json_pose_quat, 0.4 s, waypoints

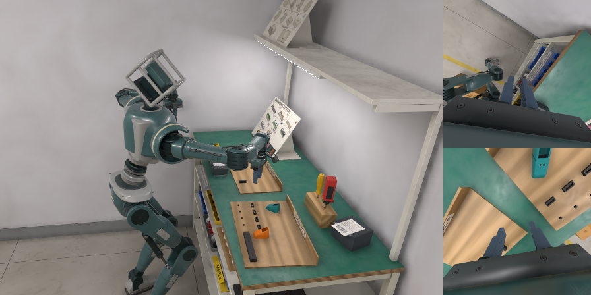R 449 -315 104, 0 0 -100, -80 -59 0, 50. L 300 399 182, 0 0 -100, 100 -3 0, 16. Base. Camera -507 -1593 997, 46 78 -42, 87 -48 5
{"right": {"position": [0.449, -0.315, 0.104], "rotation": [0.001, -0.893, 0.451, 0.003], "gripper": 0.050}, "left": {"position": [0.300, 0.399, 0.182], "rotation": [0.002, 0.718, 0.696, -0.002], "gripper": 0.016}, "base": [0.000, 0.000, 0.000]}

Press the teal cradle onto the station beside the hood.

{"right": {"position": [0.452, -0.454, 0.078], "rotation": [-0.002, -0.850, 0.527, -0.001]}}
